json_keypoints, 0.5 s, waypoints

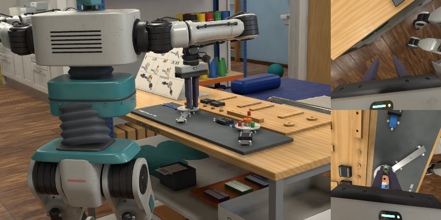R 413 -274 51, 0 0 -100, -72 69 0, 18. L 455 237 161, 0 0 -100, -93 -36 0, 50. Base. Camera -1529 -617 522, 94 22 -24, 22 -98 -4
{"right": {"points": [412.9, -274.4, 170.6, 426.9, -287.7, 50.6, 399.3, -261.2, 50.6]}, "left": {"points": [455.2, 236.5, 281.5, 422.2, 223.9, 161.5, 487.8, 249.2, 161.5]}, "base": [0.0, 0.0, 0.000]}

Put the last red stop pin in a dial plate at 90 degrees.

{"right": {"points": [400.2, -320.7, 206.0, 416.7, -336.0, 86.1, 384.7, -305.5, 85.9]}, "left": {"points": [455.1, 236.5, 281.5, 422.1, 224.0, 161.6, 487.7, 249.2, 161.5]}}
